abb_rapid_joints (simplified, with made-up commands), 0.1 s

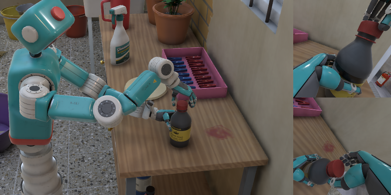R joints 90 21 -48 64 44 -89 27, 507 -128 964, -1 0 -100, 100 0 -1, 43, tips 10 4 82, 14 57 83, 2 57 82, -9 57 80, -18 59 72. L joints 57 -5 -55 59 -23 -26 139, 506 -121 868, 43 -87 -24, -90 -44 -5, 63, tips 11 6 82, 14 -67 83, 2 -65 83, -8 -65 81, -18 -62 71. Torso joints 271. Camera 221 -1114 1673, 14 82 -56, 99 -15 3
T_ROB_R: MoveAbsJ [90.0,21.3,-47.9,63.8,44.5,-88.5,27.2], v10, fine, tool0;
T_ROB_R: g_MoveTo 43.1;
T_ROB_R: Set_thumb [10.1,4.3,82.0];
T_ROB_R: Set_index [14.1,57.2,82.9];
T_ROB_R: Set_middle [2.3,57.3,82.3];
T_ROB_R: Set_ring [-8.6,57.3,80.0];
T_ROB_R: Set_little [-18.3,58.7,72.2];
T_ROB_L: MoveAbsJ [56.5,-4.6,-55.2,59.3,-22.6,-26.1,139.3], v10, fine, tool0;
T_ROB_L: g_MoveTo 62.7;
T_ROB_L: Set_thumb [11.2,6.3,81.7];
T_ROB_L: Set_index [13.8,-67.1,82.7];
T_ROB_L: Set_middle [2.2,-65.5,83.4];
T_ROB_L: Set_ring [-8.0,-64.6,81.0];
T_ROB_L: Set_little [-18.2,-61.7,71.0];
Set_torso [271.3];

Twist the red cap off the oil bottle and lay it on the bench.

T_ROB_R: MoveAbsJ [91.7,16.6,-51.0,61.4,33.6,-96.1,48.1], v200, fine, tool0;
T_ROB_R: g_MoveTo 43.2;
T_ROB_R: Set_thumb [10.1,4.4,82.1];
T_ROB_R: Set_index [14.2,57.1,82.8];
T_ROB_R: Set_middle [2.3,57.5,82.3];
T_ROB_R: Set_ring [-8.6,57.1,79.9];
T_ROB_R: Set_little [-18.1,58.5,72.4];
T_ROB_L: MoveAbsJ [56.4,-4.6,-55.1,59.4,-22.9,-26.1,139.3], v10, fine, tool0;
T_ROB_L: g_MoveTo 48.1;
T_ROB_L: Set_thumb [7.2,-37.7,77.7];
T_ROB_L: Set_index [13.7,-47.6,84.7];
T_ROB_L: Set_middle [3.0,-47.4,81.9];
T_ROB_L: Set_ring [-8.0,-56.6,82.0];
T_ROB_L: Set_little [-18.2,-61.8,71.6];
